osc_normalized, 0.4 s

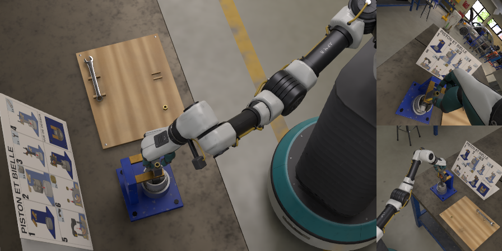R 727 -322 235, 0 0 -100, 81 -59 0, 9, tips 15 30 124, 16 65 126, 6 44 69, -10 41 61, -22 40 55. Base. Camera 1172 132 1751, -34 -28 -90, -67 74 3

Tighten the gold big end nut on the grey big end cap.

[0.012, -0.007, -0.021, 0.001, 0.002, 0.014, 0.81, 0.000, 0.000, 0.000, 0.000, 0.000, 0.000, 0.000, -0.001, 0.009, 0.001, 0.008, 0.023, 0.000, 0.004, 0.007, 0.000, 0.000, 0.000]
